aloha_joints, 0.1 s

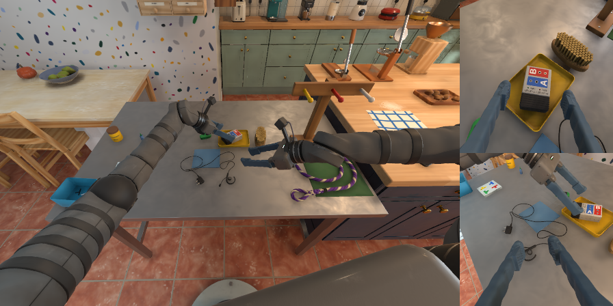R joints 99 76 -122 136 -148 28 36, 473 -185 144, 58 57 -59, 70 -71 0, 40. L joints 60 -4 -47 47 -133 69 -61, 707 -153 66, 24 -68 -70, -94 -33 0, 85. Camera 97 -19 606, 65 -17 -74, -25 -97 0
[1.040, -0.065, -0.821, 0.822, -2.319, 1.209, -1.057, 0.69, 1.726, 1.329, -2.122, 2.377, -2.588, 0.489, 0.630, 0.32]

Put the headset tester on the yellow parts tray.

[1.054, 0.038, -0.825, 1.028, -2.348, 1.334, -0.983, 0.69, 1.726, 1.328, -2.122, 2.377, -2.589, 0.491, 0.630, 0.32]
